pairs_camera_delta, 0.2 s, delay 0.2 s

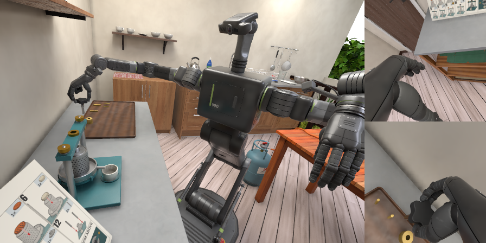R -542 -117 943, -12 89 44, -84 14 -52, 44, tips 15 16 124, 24 75 125, 7 75 125, -10 43 56, -22 42 51. L 331 111 431, -12 90 42, 60 -27 76, 96, tips 15 12 123, 21 -106 124, 4 -106 125, -13 -107 122, -28 -104 102. Base. Camera 535, 13 -90 -42

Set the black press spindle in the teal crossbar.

R: position x=+21 y=+2 z=-99 grip=-15 thumb thumb_x=+2 thumb_y=+23 thumb_z=-5 index index_x=-2 index_y=-11 index_z=-2 middle middle_x=+0 middle_y=-13 middle_z=-4 ring ring_x=+0 ring_y=+0 ring_z=+1 little little_x=+0 little_y=+0 little_z=+0 | L: position x=+0 y=+0 z=+0
